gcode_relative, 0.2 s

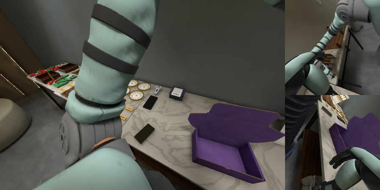R 364 -357 141, 0 1 -100, 25 97 1, 44, tips 13 11 105, 18 68 105, 4 68 105. L 287 -108 425, 3 9 -100, 24 97 9, 81, tips 14 31 90, 18 -110 90, 3 -111 91. Base. Head 55 38. Camera 81 68 632, 41 64 -65, 81 -58 -6

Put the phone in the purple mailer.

T1 G91 G1 X0.0 Y0.0 Z0.0 A0.0 B0.0 C0.0 S44.0
T2 G91 G1 X2.6 Y9.3 Z-4.3 A0.0 B0.0 C-1.7 S80.6
T2 M100 (thumb) -1.1 -0.4 0.3
T2 M100 (middle) -0.1 1.5 1.4
